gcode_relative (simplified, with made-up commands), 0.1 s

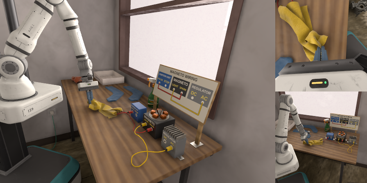R 361 194 46, 25 -21 -95, -63 -77 0, 2. Base. Camera 863 -562 449, -25 90 -35, 96 28 5

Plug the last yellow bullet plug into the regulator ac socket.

G91 G1 X-1.8 Y2.0 Z-0.1 A0.0 B0.0 C-0.2 S0.0
